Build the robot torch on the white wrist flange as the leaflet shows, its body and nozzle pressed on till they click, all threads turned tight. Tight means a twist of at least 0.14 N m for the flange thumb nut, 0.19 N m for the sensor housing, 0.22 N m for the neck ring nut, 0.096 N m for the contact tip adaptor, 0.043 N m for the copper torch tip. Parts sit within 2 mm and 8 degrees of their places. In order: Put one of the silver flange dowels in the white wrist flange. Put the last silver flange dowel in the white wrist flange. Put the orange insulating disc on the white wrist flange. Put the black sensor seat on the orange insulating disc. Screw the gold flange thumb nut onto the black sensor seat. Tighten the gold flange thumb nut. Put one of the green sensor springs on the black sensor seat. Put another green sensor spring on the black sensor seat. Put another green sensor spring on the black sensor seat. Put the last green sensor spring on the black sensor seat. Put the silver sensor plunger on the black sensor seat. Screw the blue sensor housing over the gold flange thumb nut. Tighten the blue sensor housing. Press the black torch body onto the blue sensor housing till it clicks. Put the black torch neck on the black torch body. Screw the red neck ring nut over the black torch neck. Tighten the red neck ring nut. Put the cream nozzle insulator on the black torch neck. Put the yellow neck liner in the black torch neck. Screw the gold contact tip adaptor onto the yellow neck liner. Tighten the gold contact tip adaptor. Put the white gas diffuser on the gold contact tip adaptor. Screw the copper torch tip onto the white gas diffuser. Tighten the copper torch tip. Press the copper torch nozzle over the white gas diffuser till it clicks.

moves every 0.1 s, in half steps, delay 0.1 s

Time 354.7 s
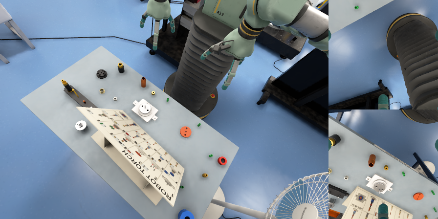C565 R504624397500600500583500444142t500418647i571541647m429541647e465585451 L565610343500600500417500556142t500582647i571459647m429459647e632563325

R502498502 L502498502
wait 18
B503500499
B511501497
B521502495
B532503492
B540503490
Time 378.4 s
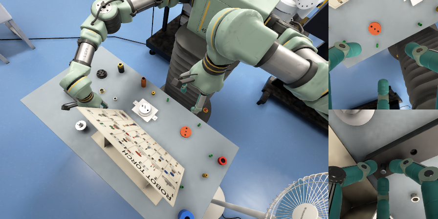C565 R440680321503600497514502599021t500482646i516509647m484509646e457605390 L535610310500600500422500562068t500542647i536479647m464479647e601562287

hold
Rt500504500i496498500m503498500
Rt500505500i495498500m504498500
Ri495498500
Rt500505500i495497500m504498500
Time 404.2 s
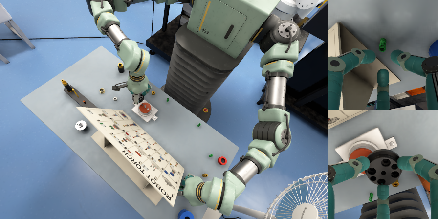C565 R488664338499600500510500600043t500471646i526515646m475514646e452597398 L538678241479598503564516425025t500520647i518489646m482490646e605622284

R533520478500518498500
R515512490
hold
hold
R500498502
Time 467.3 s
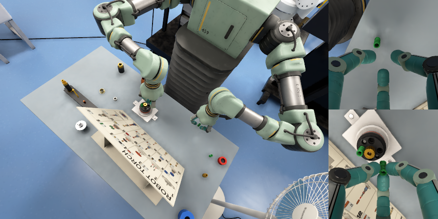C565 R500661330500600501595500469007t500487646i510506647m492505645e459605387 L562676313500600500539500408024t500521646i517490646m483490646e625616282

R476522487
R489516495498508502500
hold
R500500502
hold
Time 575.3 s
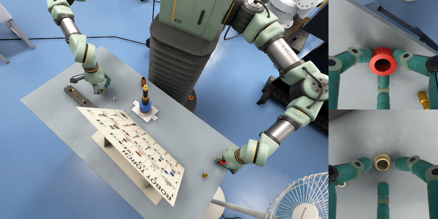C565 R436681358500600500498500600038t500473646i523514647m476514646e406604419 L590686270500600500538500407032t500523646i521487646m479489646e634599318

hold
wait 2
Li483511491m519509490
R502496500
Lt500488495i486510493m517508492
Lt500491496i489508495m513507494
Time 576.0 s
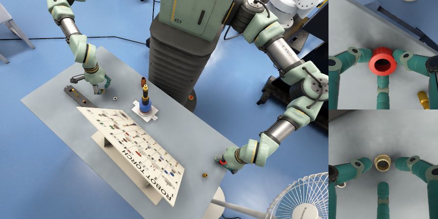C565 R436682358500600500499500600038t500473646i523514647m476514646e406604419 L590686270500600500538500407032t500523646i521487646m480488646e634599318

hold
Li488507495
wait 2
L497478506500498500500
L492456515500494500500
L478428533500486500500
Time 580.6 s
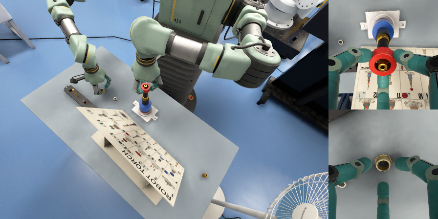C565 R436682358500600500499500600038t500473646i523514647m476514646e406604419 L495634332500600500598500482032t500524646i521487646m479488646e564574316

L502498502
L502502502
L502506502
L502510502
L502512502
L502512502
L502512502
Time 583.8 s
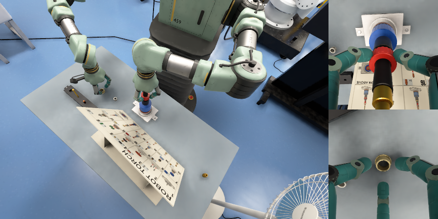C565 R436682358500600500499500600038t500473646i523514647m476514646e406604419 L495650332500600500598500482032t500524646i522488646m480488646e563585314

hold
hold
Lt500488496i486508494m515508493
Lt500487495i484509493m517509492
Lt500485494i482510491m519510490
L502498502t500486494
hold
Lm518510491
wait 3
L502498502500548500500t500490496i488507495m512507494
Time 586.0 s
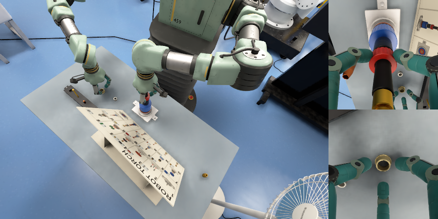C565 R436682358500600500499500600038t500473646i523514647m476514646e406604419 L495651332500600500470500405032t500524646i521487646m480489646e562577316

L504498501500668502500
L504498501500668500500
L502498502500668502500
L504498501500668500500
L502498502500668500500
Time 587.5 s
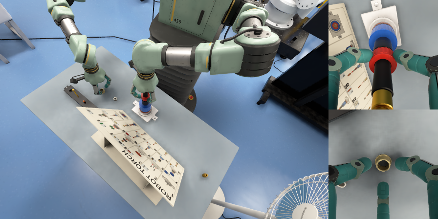C565 R437682358500600500499500600038t500473646i523514647m476514646e406604419 L495651332500600500547500588032t500524646i521487646m480489646e560568319

L502498502500620500500
Li485511493
L502498502500532500500t500489495i488510494m515507493
Lt500491497i491508496m513505495
hold
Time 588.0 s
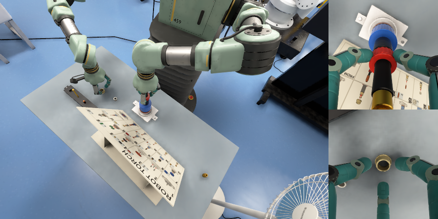C565 R436682358500600500499500600038t500473646i523514647m476514646e406604419 L495651332500600500594500534032t500524646i521488646m480488646e560567319

hold
Li490507495
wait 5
L502498504500496500500t500495498i495504498m506503498
L502498504500486500500t500501500i499500500m501500500
L502498504500448500500t500502500i501499500m499499500
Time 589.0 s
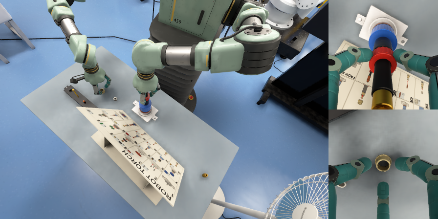C565 R436682358500600500499500600038t500473646i523514647m476514646e406604419 L495651332500600500594500533033t500524646i522488646m479488646e559567320

L502500502500406500500t500503500i502499500m498499500
L502500502500370502500t500503500i503498500m497498500
L502498502500354502500t500503500
L502496502500346500500i501499500m497499500
L502496502500344500500t500502500i501499500
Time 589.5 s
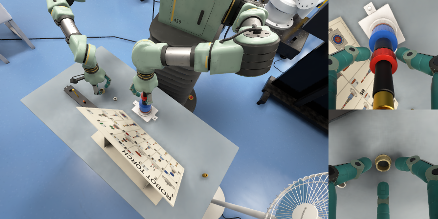C565 R436682358500600500499500600038t500473646i523514647m476514646e406604419 L495651333500600500553500585041t500529646i525486646m476486647e560568319

L502498500500344500500m498499500
L502498502500344500500
L504498501500344500500
L504498501500344500500
L504498501498344500500
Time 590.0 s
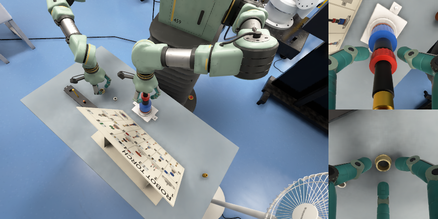C565 R436682358500600500499500600038t500473646i523514647m476514646e406604419 L495651333500600501455500589044t500530646i526485646m474485647e560569318

L502498502498344500500
L502498502500344500500
L502498502500344500500
L502498500500344500500
L502496502500344500500
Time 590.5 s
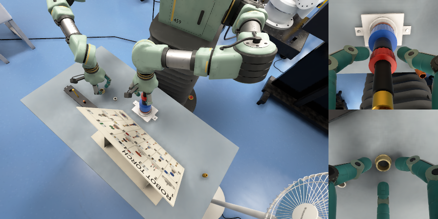C565 R436682358500600500499500600038t500473646i523514647m476514646e406604419 L495651333500600500401500517044t500530646i526485646m474485647e561572317

L502496502500344500500
L502496502500344500500
L504498501500344500500
L504498501500344500500
L502498502500344500500
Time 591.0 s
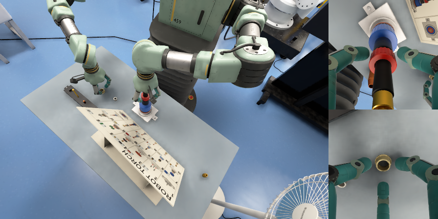C565 R436682358500600500499500600038t500473646i523514647m476514646e406604419 L495651333500600501435500424044t500530646i526485646m474485647e561575316

L502498502500344500500
L502498502500344500500
L502498502500344500500
L502498502500344500500
L502498502500344500500
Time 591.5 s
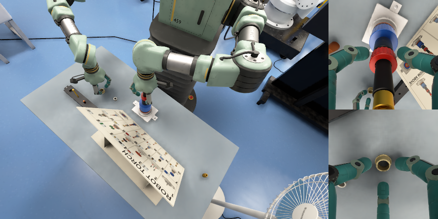C565 R436682358500600500499500600038t500473646i523514647m476514646e406604419 L495651333500600500531500405044t500530646i526485646m474485647e562579315

L504498499500344500500
L502498500500350500500t500496500i497502500m504502500
L504498499500384500500t500495500m504503500
L502496502500424500500m504503500
L502498502500460500500t500495500i497502500m504503500
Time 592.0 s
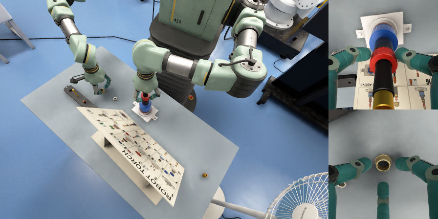C565 R436682358500600500499500600038t500473646i523514647m476514646e406604419 L495651332500600500598500479038t500527646i524486646m477486647e562584314

Lt500501500i497502500m504502500
Lt500501500i499500501m501500500
Lt500495498i494503498m506504497
Lt500487496i488506495m513507494
Lt500483494i483510491m518510491
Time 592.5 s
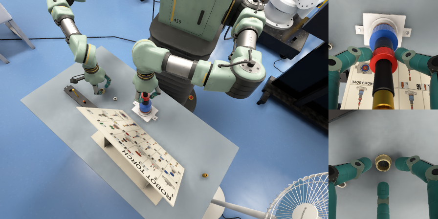C565 R436682358500600500499500600038t500473646i523514647m476514646e406604419 L495651332500600500600500491036t500527647i523487647m479488647e562585314

Lt500485494
L504496501500530500500m516511492
L504496501500574500500
L502496502500618500500
L502496504500642500500
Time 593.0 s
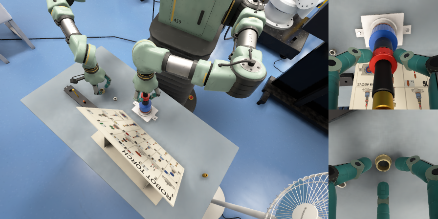C565 R436682358500600500499500600038t500473646i523514647m476514646e406604419 L495651332500600500596500472032t500524646i521487646m480489646e562584314

L502496504500654500500
L504496503500658500500
L504496501500658500500
L504496501500658500500i486511492
L504496501500658500500
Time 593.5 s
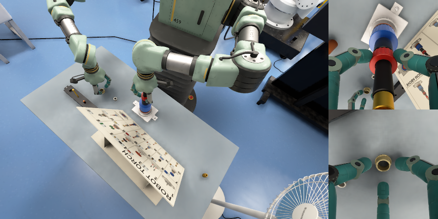C565 R436682358500600500499500600038t500473646i523514647m476514646e406604419 L495651333500600500527500404032t500524646i521487646m479489646e562579315

L504496501500660500500
L504496501500660500500
L504496501502660500500
L504496501500660500500i486512492m517509491
L502496500500658500500
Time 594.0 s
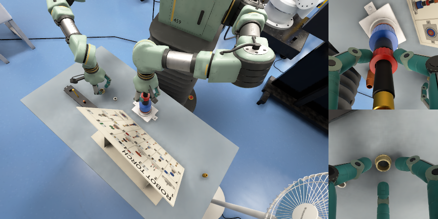C565 R436682358500600500499500600038t500473646i523514647m476514646e406604419 L495651333500600500430500429032t500524646i521487646m479489646e562575316

L502496500500658500500
L502496500500658500500
L504496499500660500500
L504496499500660500500
L502496502500660500500
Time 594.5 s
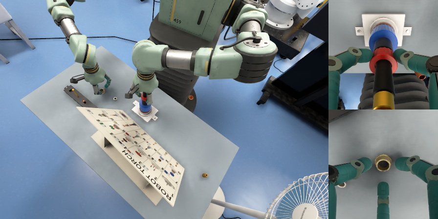C565 R436682358500600500499500600038t500473646i523514647m476514646e406604419 L495651332500600500403500525032t500524646i521488646m480489646e561572317

L502496502500660500500
L502496502500660500500
L502496502500660500500
L502496502500658500500
L502496502500658500500
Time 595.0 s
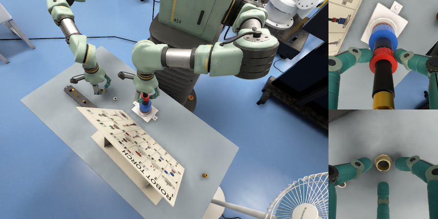C565 R436682358500600500499500600038t500473646i523514647m476514646e406604419 L495651332500600500474500596032t500524646i521488646m480489646e560569318

L502496502500658500500i487512493m516509492
L502496502500660500500
L502496502500660500500
L502496502500660500500
L502496502500630500500
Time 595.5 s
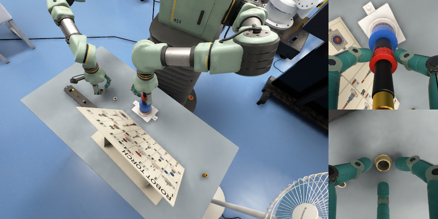C565 R436682358500600500499500600038t500473646i523514647m476514646e406604419 L495651332500600500570500571032t500524646i522488646m480488646e559567319

L502496502500584500500
L502496502500542500500
hold
hold
hold
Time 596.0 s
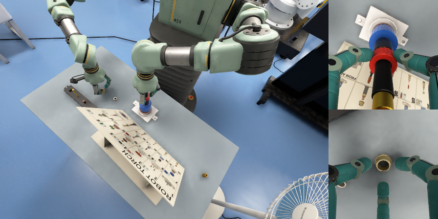C565 R436682358500600500499500600038t500473646i523514647m476514646e406604419 L495651332500600500595500531032t500524646i522489646m480488646e559567320

Lm515510492
L504496501500496500500t500493498i493505497m507505497
L504496501500486500500t500501500i500500501m500500501
L504496501500446500500t500502500i501499500m499499500
L504496501500404502500t500503500i503499500m498499500
L502498502500370502500t500503499i503498499m497498499
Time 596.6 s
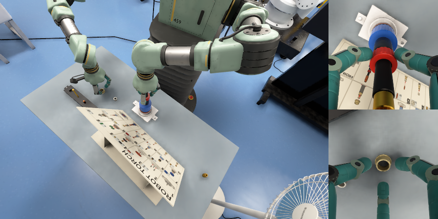C565 R436682358500600500499500600038t500473646i523514647m476514646e406604419 L495651332500600500593500538036t500526647i523488647m479487647e559567320

L502498502500354502500t500503500i503498500
L502498502500348500500m497498500
L502496502500344500500m497499500
L502498502500344500500t500501500i501499500
L504498501500344500500
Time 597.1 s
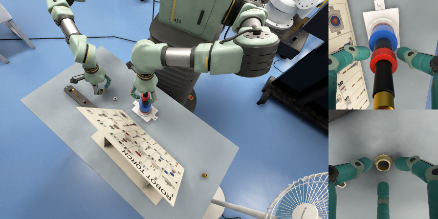C565 R436682358500600500499500600038t500473646i523514647m476514646e406604419 L495651332500600500516500599043t500530647i526486646m475485646e560568319

L504498501500344500500
L504498501500344500500
L502498502500344500500
L502498502500344500500
L502496502498342500500
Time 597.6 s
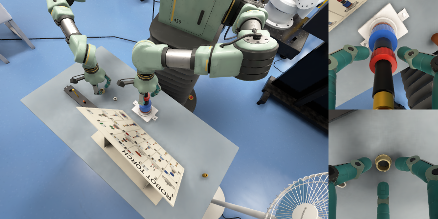C565 R436682358500600500499500600038t500473646i523514647m476514646e406604419 L495651332500600500431500572045t500530647i527485646m474485646e560570318

L502496502500342500500
L502498502500342500500
L502498502500344500500
L504498501500344500500
L504498501500344500500
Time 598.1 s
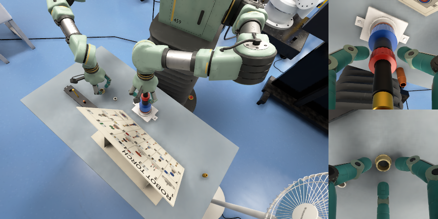C565 R436682358500600500499500600038t500473646i523514647m476514646e406604419 L495651333500600501403500477045t500530647i527485646m474485646e561573317

L502498502500344500500
L502498502500344500500
L502496502500344500500
L502496502500344500500
L504498501500344500500
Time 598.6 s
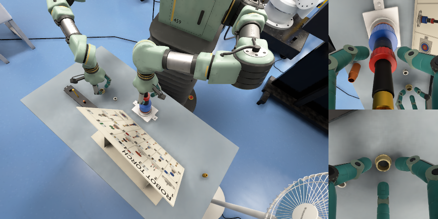C565 R436682358500600500499500600038t500473646i523514647m476514646e406604419 L495651332500600500480500402045t500530647i527485646m474485646e562576316

L502498502500344500500
L502498502500342500500
L502498502500342500500
L502498502500342500500
L502498500500350500500t500496500i497501500m503501500
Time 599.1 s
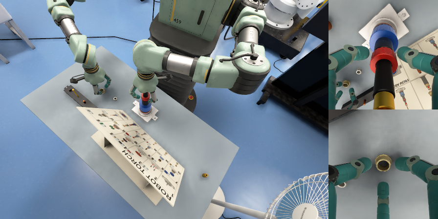C565 R436682358500600500499500600038t500473646i523514647m476514646e406604419 L495651333500600500574500433045t500530647i527485646m474485646e562581315

L502498502500384500500t500495500i496501500m504502500
L502498500500424500500t500495500
L504498501t500495500i497502500m504502500
L504498501500484500500t500501500i497502500m504502500
Lt500501500i497502500m504502500
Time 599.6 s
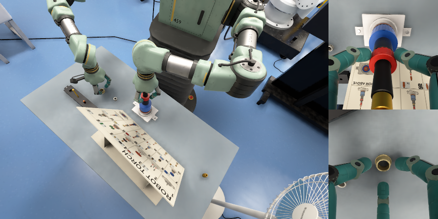C565 R437682358500600500499500600038t500473646i523514647m476514646e406604419 L495651332500600500599500489036t500525647i523486646m478487646e562584314

Lt500496499i497502499m503502499
Lt500489497i491505496m510506496
hold
Lt500490496i489506495m512507494
L502496502500524500500t500490496i488507495m513507494
L502496502500570500500
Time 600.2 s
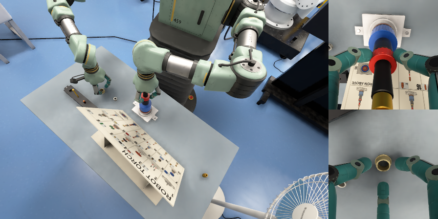C565 R436682358500600500499500600038t500473646i523514647m476514646e406604419 L495651332500600500600500490033t500524647i522487646m479488647e563585314

L502496502500612500500
L502496502500642500500
L502496502500652500500
L502496502500658500500
L502498502500658500500t500488495i486509493m515508493
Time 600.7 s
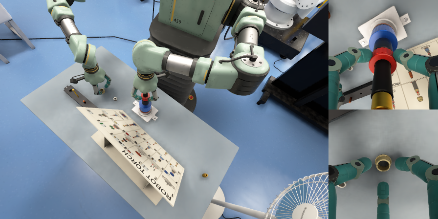C565 R436682358500600500499500600038t500473646i523514647m476514646e406604419 L495651332500600500573500431033t500524647i521487646m479488646e562581315

L502498502500658500500t500487495i485510493m517508492
L502496502500658500500t500486494i484510492m518509491
L502496502500660500500
L502496502500660500500
L502496502502660500500i483510492
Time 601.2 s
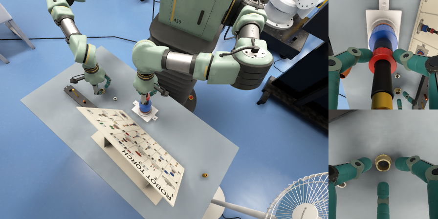C565 R436682358500600500499500600038t500473646i523514647m476514646e406604419 L495651332500600500477500403032t500524646i521487646m479488646e561576316

L504496501502658500500
L504496501500658500500
L504496501500660502500
L502496502500660502500
L502496502500660500500
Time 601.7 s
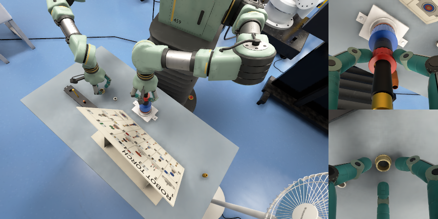C565 R436682358500600500499500600038t500473646i523514647m476514646e406604419 L495652333500600500404500471032t500524646i521487646m479488646e561573317

L502496500500658500500
L502496502500658500500
L502496502500660500500m518508491
L504496501500660500500
L504496501500660500500
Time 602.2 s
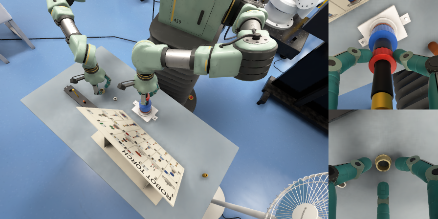C565 R436682358500600500499500600038t500473646i523514647m476514646e406604419 L495652332500600500421500561032t500523646i521487646m479488646e560570318

L502496502500660500500
L502496502500658500500
L502496502500658500500
L504496501500658500500
L502496502500660500500
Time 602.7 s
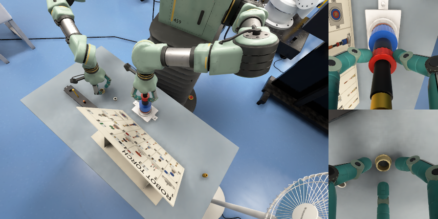C565 R436682358500600500499500600038t500473646i523514647m476514646e406604419 L495652333500600500513500599032t500523646i521487646m480487646e559568319

L502496502500660500500
L502496502500634500500
L502496502500590500500
hold
hold
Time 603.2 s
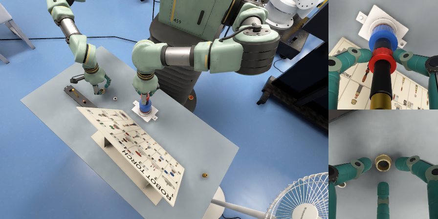C565 R436682358500600500499500600038t500473646i523514647m476514646e406604419 L495652333500600500593500538032t500523646i521487646m480487646e559567320

hold
hold
hold
L504496499500496500500t500493497i491505496m509504496
L504496499500486500500t500499500i499500500m501500500
L504496499500448500500t500502500i501499500m499499500
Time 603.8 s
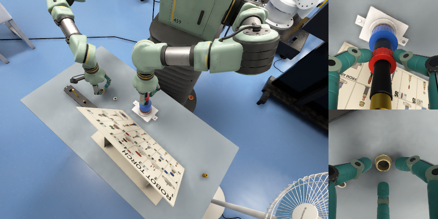C565 R436682358500600500499500600038t500473646i523514647m476514646e406604419 L495652333500600500595500531033t500524646i521487646m480487646e559567320

L502496502500406500500t500503500i502499500m498499500
L502498502500370500500t500504500i503498500m497499500
L502498502500354500500m497498500
L502498502500348500500t500503500i502499500m497499500
L502498502500346502500t500502500i501500500m497499500
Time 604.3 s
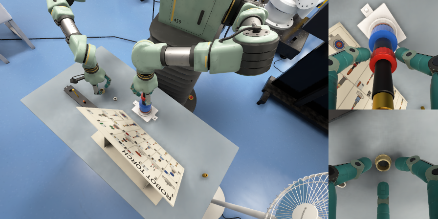C565 R436682358500600500499500600038t500473646i523514647m476514646e406604419 L495652332501600500563500578041t500528647i525485646m476485647e559567319

L504498501498344500500t500502500i501500500m498500500
L504498501498344500500
L504498501500344500500
L502498502500344500500
L502498502500344500500
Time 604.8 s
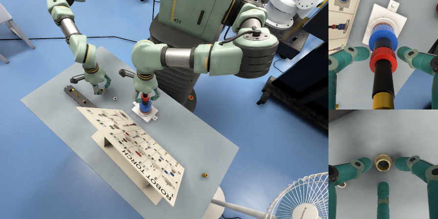C565 R436682358500600500499500600038t500473646i523514647m476514646e406604419 L495652332501600500467500594045t500531647i526485646m474485647e560569319

L502498502500346500500
L502496502498346500500
L502498502498346500500
L502498502498344500500
L504498501500344500500
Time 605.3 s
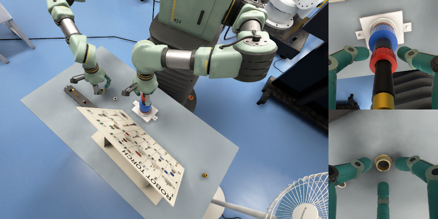C565 R436682358500600500499500600038t500473646i523514647m476514646e406604419 L495651332500600500402500521045t500531647i526485646m474485647e560571318

L504498501500344500500
L504498501500344500500
L502498502500344500500
L502496502500352500500t500495500i497502500m503502500
L502496502500384500500i496503500m504503500
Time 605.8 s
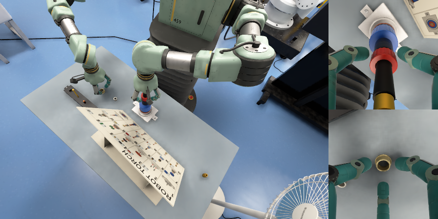C565 R436682358500600500499500600038t500473646i523514647m476514646e406604419 L495652332500600501432500427045t500531647i526484646m474485647e561574317

L502496502498424500500t500495500
L502498502t500495500i496503500m504502500
L502498502500484500500t500495500i496502500m504502500
L502498502500494500500t500497499i496502499m504502499
Lt500490495i487507494m512508494
